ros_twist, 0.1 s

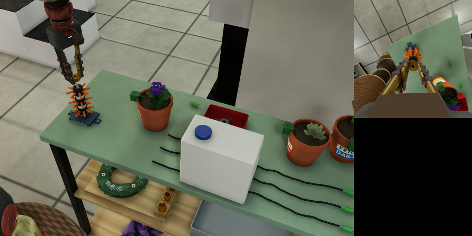R 573 284 204, -2 -1 -100, 97 -24 -1, 29. Base. Camera -65 -453 914, 62 34 -70, 49 -87 1

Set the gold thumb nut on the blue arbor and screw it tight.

twist: {linear: {x: 0.000, y: 0.005, z: -0.021}, angular: {x: 0.01, y: -0.02, z: 0.11}}
gripper: {position: 0.000}
cmd_vel: {linear: {x: 0.000, y: 0.000}, angular: {z: 0.00}}
